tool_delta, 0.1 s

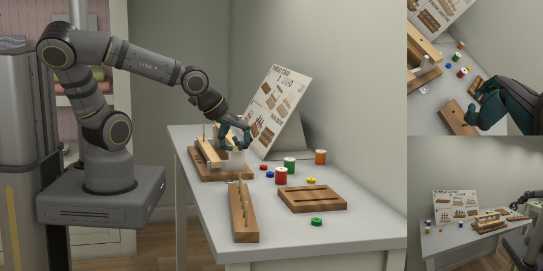R 81 344 1126, 1 100 3, 98 -1 18, 6, tips 15 26 90, 15 53 92, 5 36 62. Base. Camera 465, 0 26 97, 100 0 0

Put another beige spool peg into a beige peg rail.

R452502519501497505499t500500500i500500500m500500499 B500500500
